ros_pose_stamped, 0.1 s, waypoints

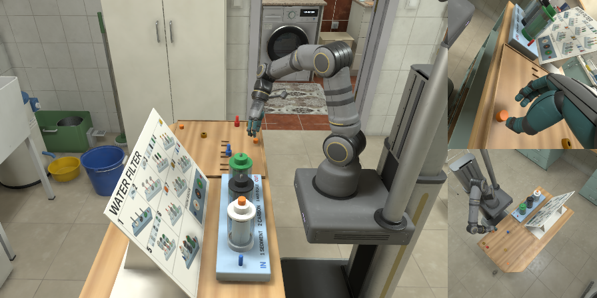R 317 -202 56, 0 1 -100, 48 88 0, 28, tips 13 19 104, 20 60 105, 6 60 106. Base. Camera 408 883 684, 2 -84 -55, -100 -2 0
pose: {position: {x: 0.3173, y: -0.2016, z: 0.0560}, orientation: {x: -0.248, y: -0.969, z: -0.003, w: 0.001}}
gripper: {position: 0.0284}
thumb: {thumb_x: 0.0128, thumb_y: 0.0189, thumb_z: 0.1045}
index: {index_x: 0.0200, index_y: 0.0599, index_z: 0.1055}
middle: {middle_x: 0.0057, middle_y: 0.0598, middle_z: 0.1056}
base: {forward: 0.0000, left: 0.0000, turn_left: 0.000}

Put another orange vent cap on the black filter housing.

pose: {position: {x: 0.3136, y: -0.2037, z: 0.0456}, orientation: {x: -0.246, y: -0.969, z: 0.000, w: 0.002}}
gripper: {position: 0.0288}
thumb: {thumb_x: 0.0127, thumb_y: 0.0189, thumb_z: 0.1044}
index: {index_x: 0.0199, index_y: 0.0600, index_z: 0.1054}
middle: {middle_x: 0.0057, middle_y: 0.0599, middle_z: 0.1056}
base: {forward: 0.0004, left: -0.0008, turn_left: 0.000}
